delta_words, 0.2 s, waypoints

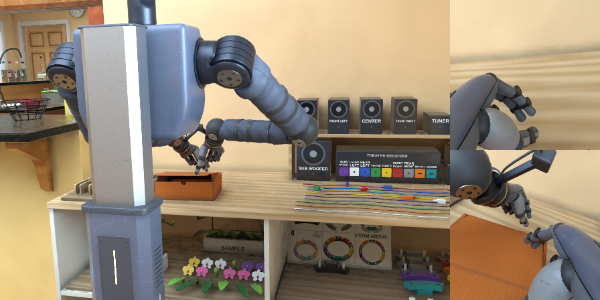R -96 349 1695, -37 90 24, 22 -17 96, 94, tips 16 -5 123, 23 104 125, 7 104 125, -10 40 66, -22 39 59. L -90 396 1890, 53 84 13, 4 12 -99, 13, tips 15 -32 124, 24 -61 125, 6 -61 125, -10 -40 66, -22 -39 60. Base. Camera 479, 0 17 99, 100 3 0

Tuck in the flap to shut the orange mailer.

R left 1 tipaway 0 open 1t499500500i500500500m500500500r500500500l500500500 L right 2 down 1 near 1 tipaway 0 close 1t500501500i499500500m500500500r500500499l500500500 B500500500
